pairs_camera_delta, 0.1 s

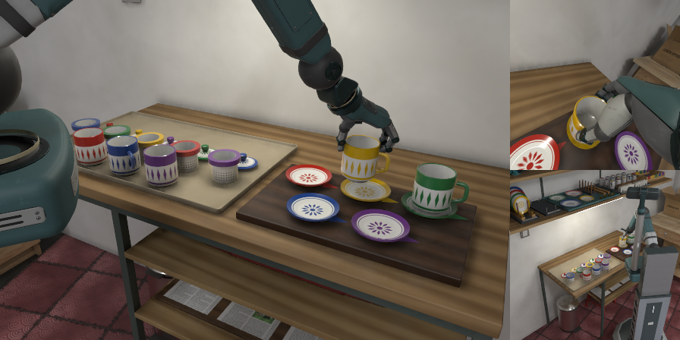R 224 -50 905, -1 66 75, 100 0 1, 66, tips 15 5 124, 21 86 125, 4 87 125. Base. Camera 484, 0 -90 -44

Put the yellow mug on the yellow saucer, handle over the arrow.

position x=+16 y=+7 z=+0 rotation rx=+0.1 ry=+0.7 rz=-0.2 grip=-15 thumb thumb_x=+1 thumb_y=+22 thumb_z=-1 index index_x=+0 index_y=-13 index_z=-1 middle middle_x=+0 middle_y=-8 middle_z=-1
